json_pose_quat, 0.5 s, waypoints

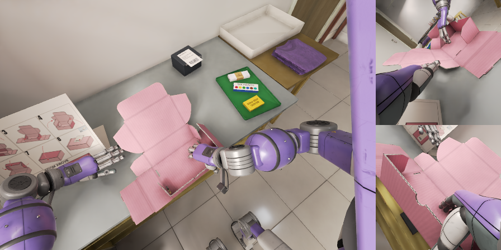R 387 -24 818, 0 -4 -100, 93 36 -2, 96, tips 16 -8 123, 21 106 124, 4 106 125, -12 106 121. L 573 303 848, 22 -16 -96, 2 99 -16, 31, tips 56 -104 74, 27 -147 93, 4 -154 102, -17 -145 97. Base. Camera 243 101 1453, 44 -24 -87, -56 -83 -6
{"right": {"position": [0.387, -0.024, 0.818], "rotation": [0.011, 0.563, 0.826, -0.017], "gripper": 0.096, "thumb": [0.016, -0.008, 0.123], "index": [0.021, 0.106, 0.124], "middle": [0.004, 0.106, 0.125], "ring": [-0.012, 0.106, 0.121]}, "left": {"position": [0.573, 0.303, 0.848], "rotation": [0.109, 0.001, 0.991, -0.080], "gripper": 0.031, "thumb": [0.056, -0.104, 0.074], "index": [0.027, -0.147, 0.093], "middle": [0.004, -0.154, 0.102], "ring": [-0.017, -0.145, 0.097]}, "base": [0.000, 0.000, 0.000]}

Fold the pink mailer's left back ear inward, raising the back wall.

{"right": {"position": [0.381, -0.029, 0.803], "rotation": [-0.005, 0.563, 0.826, -0.042], "gripper": 0.084, "thumb": [0.015, -0.008, 0.124], "index": [0.022, 0.106, 0.124], "middle": [0.005, 0.088, 0.128], "ring": [-0.012, 0.107, 0.121]}, "left": {"position": [0.540, 0.340, 0.808], "rotation": [0.007, -0.022, 1.000, -0.006], "gripper": 0.032, "thumb": [0.056, -0.104, 0.075], "index": [0.027, -0.146, 0.094], "ring": [-0.018, -0.145, 0.097]}}
